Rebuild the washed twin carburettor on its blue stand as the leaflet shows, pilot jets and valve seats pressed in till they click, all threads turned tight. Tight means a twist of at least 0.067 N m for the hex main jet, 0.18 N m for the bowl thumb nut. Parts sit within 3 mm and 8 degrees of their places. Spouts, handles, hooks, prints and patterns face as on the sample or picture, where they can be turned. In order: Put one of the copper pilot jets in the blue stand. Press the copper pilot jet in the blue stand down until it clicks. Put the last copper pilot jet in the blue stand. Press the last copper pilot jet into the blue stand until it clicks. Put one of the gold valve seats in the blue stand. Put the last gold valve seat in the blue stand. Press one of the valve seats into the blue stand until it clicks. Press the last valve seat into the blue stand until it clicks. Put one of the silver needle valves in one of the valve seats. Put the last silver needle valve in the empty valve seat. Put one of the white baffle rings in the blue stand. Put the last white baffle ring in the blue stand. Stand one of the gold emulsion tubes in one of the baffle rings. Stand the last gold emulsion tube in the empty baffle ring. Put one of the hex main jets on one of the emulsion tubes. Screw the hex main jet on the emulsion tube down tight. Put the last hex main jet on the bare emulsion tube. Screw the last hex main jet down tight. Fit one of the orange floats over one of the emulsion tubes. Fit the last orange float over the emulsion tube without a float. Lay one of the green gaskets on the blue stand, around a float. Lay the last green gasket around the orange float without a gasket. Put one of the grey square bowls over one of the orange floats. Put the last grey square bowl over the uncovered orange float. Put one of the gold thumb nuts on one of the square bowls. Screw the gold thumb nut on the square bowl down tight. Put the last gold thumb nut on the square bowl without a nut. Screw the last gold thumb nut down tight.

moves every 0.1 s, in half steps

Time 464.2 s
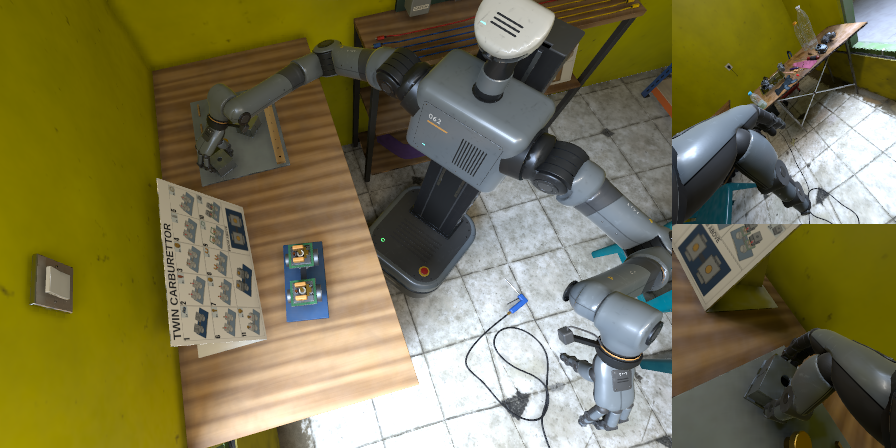C567 R395756413501600500427501431058t517506624i527581625m506581625r487540565e486713479 L614706245500600500483500598096t517513622i529394623m506393625r482393621e673704317

Rt501518499i499491499r500500497
Rt501518498i499489498m500490498r500500497
Ri499489499r500500497
Rt501518499r500500497
Rr500500497
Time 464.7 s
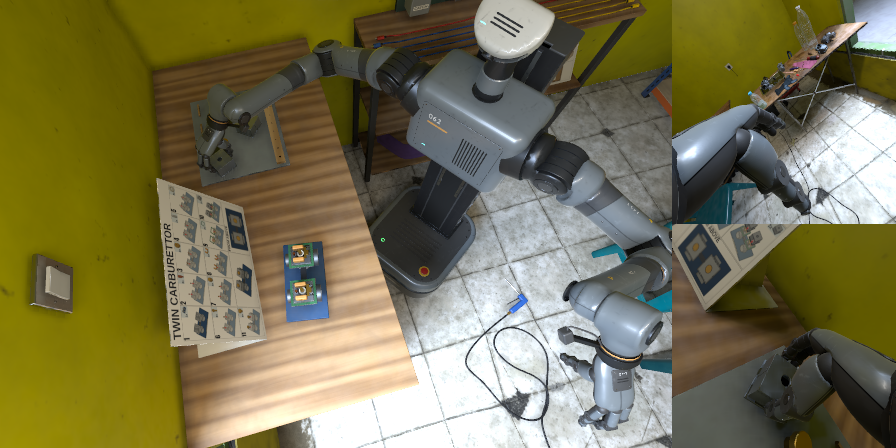C567 R395756413501600500427501431057t516507623i527580625m506580624r487541561e486713479 L614706245500600500483500598096t517513622i529394623m506393625r482393621e673704317

R500492500
R500476500r500501497
R503452497
R506428495500498500500
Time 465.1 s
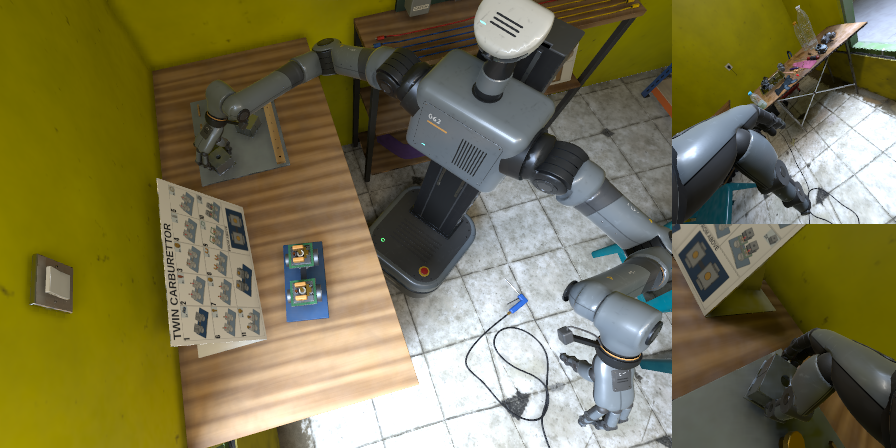C567 R395751413501600500427501431057t516506624i527580625m506580624r487541558e485712479 L614706245500600500483500598096t517513622i529394623m506393625r482393621e673704317

R515420481500494500500r500501499
R528424457500490500500
R542440436500486500500
R555458421501482499500
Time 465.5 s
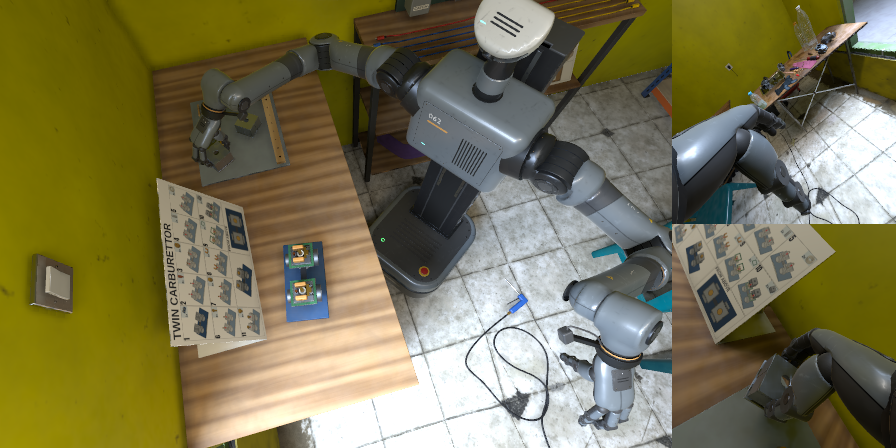C567 R401735404501600500433501426057t516506624i527580625m506580624r486542557e482707479 L614706245500600500483500598096t517513622i529394623m506393625r482393621e673704317

R562472411501478499500
R565480406500476500500
R568486400500476500500
R567488402499476499500
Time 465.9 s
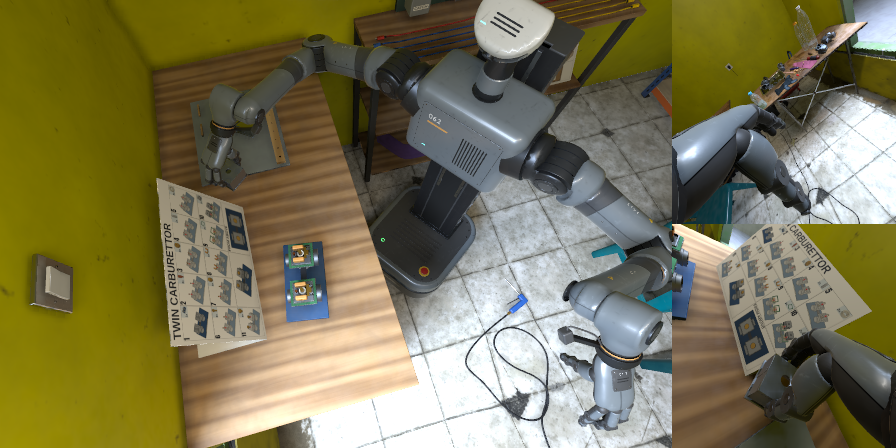C567 R415730384501600502446502416057t516506624i527580625m506580624r486542557e477705474 L614706245500600500483500598096t517513622i529394623m506393625r482393621e673704317

R568488400499476499500
R568488400499476501500
R568488400499476501500
R568488400499476499500
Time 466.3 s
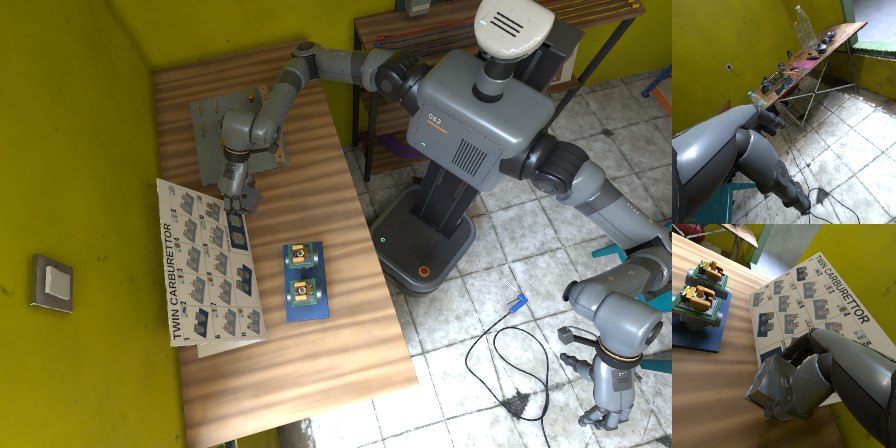C567 R430727362500600502463501407057t516506624i527580625m506580624r486542557e470703464 L614706245500600500483500598096t517513622i529394623m506393625r482393621e673704317

R568488400499476499500
R567488402499476499500
R567488402499476499500
R568488400497476500500
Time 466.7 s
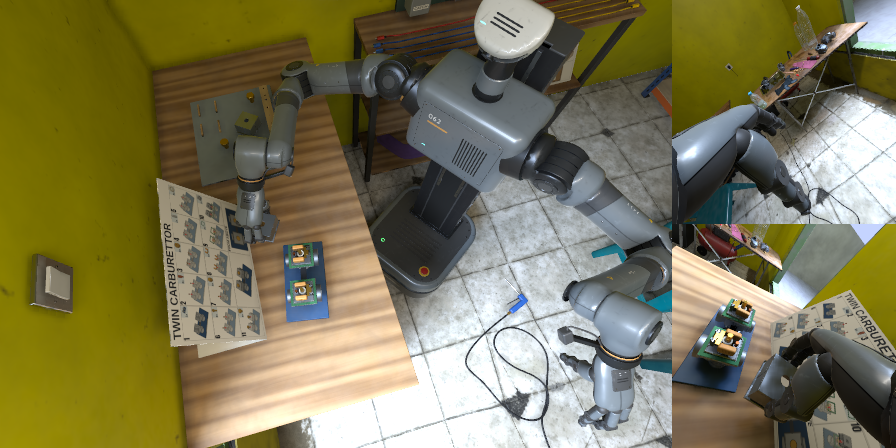C567 R443725342500600502479502402057t516506624i527580625m506580624r486542557e464705446 L614706245500600500483500598096t517513622i529394623m506393625r482393621e673704317

R568488400497476500500
R567488402499478499500
R565490403500478500500t502520499r500501500
R559494411499478501500
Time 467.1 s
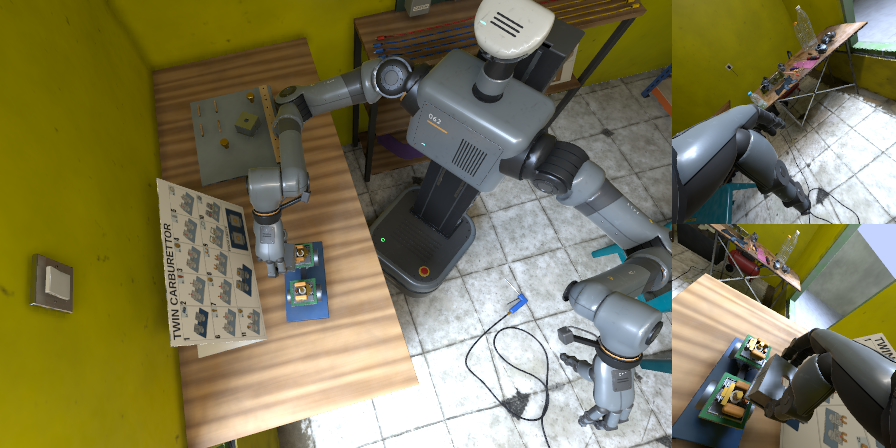C567 R460723318500600502499502400057t516507624i527580625m506580624r486543557e462707425 L614706245500600500483500598096t517513622i529394623m506393625r482393621e673704317

R555500421497480500500
R547508431497484500500
R534516449497488500500
R518526475
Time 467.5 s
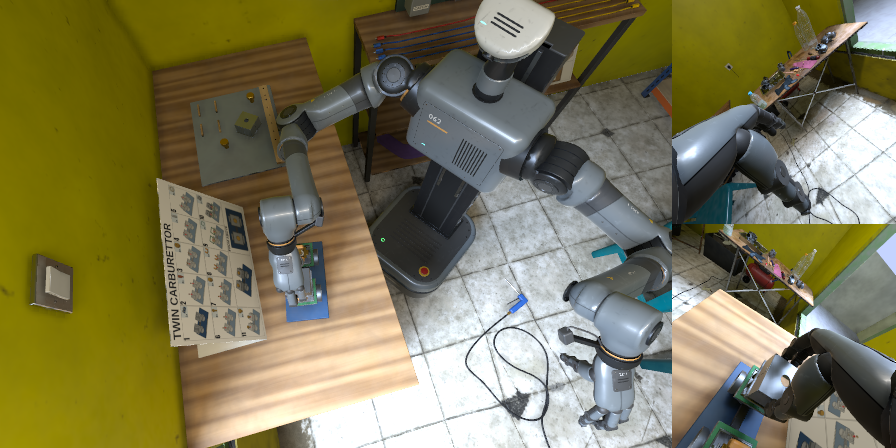C567 R471724303500600501512501401057t516507624i527580625m506580624r486543557e464707410 L614706245500600500483500598096t517513622i529394623m506393625r482393621e673704318

R504524496
R500512503500500500500
hold
R500498500
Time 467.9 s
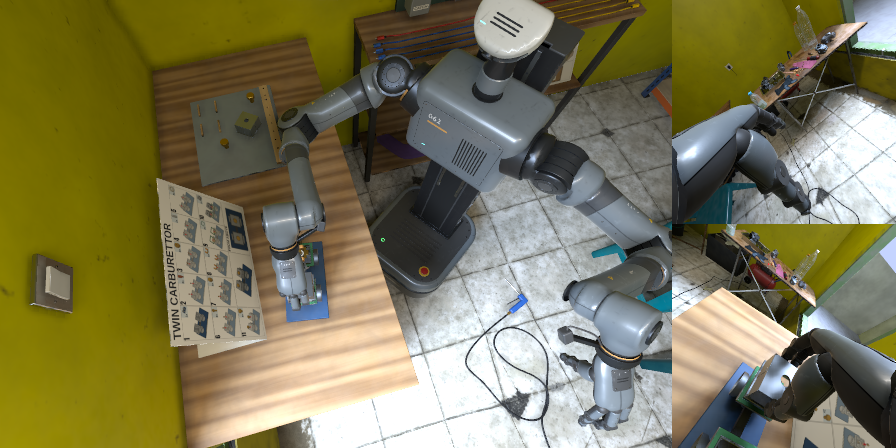C567 R471727302500600501512501401057t516507624i527580625m506580624r486543557e465708410 L614706245500600500483500598096t517513622i529394623m506393625r482393621e673704317

hold
hold
hold
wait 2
R500504500499500501500
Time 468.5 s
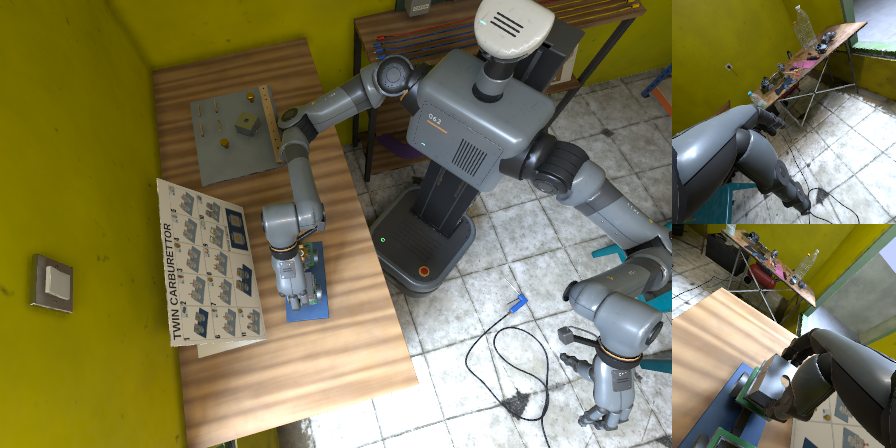C567 R471727302500600501512501401057t516507624i527580625m506580624r486543557e465708410 L614706245500600500483500598096t517513622i529394623m506393625r482393621e673704317

R500508500499502501500
R500508503499502501500
R501506501496502501500
R500506500
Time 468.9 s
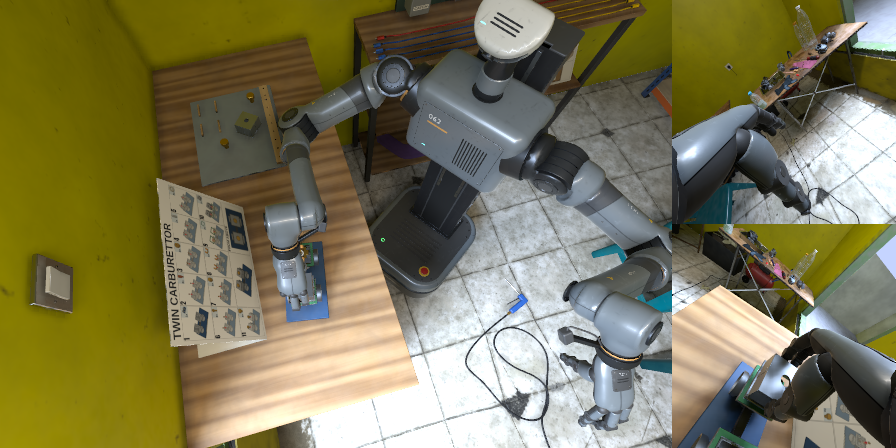C567 R471729302499600499511499401057t516507624i527580625m506580624r486543557e465710412 L614706245500600500483500598096t517513622i529394623m506393625r482393621e673704317

R500506500
R500506500
R500506500
R500508500
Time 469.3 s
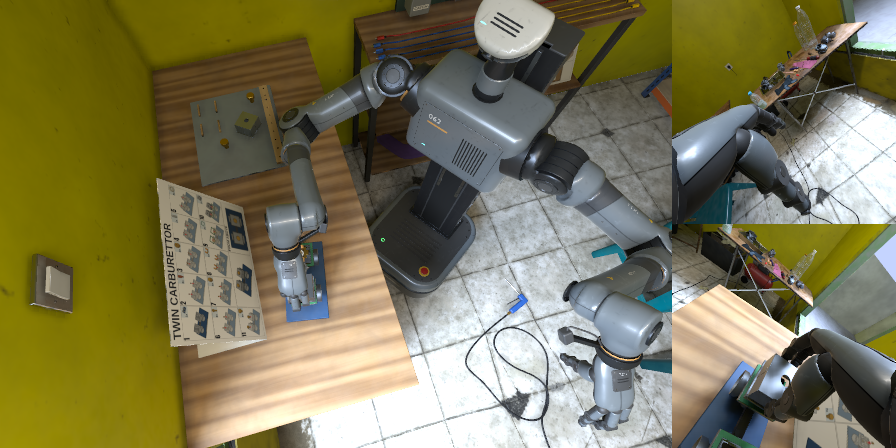C567 R471731302499600498511499401057t516507624i527580625m506580624r486543557e465710412 L614706245500600500483500598096t517513622i529394623m506393625r482393621e673704317

R500508500
R500508500
R501508501
R501510501
